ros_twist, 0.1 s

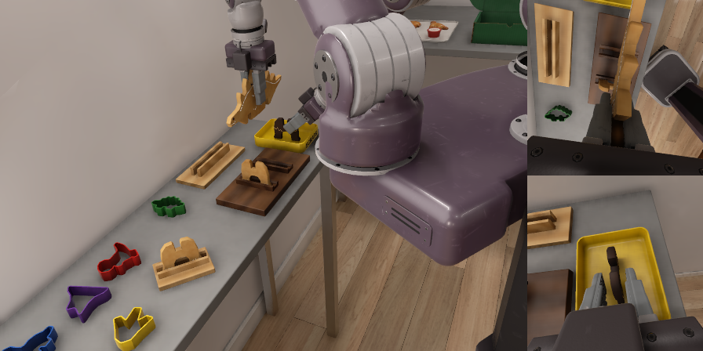R 641 -43 53, 61 43 -67, 58 -82 0, 28. L 515 118 225, 1 0 -100, -84 -53 -1, 15. Base. Camera -337 531 630, 76 -36 -54, -49 -87 -10

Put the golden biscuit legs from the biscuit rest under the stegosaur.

right_twist: {linear: {x: -0.110, y: -0.038, z: 0.111}, angular: {x: 0.00, y: -0.01, z: 0.08}}
right_gripper: {position: 0.033}
left_twist: {linear: {x: 0.000, y: 0.000, z: 0.000}, angular: {x: 0.00, y: 0.00, z: 0.00}}
left_gripper: {position: 0.012}
cmd_vel: {linear: {x: 0.000, y: 0.000}, angular: {z: 0.00}}
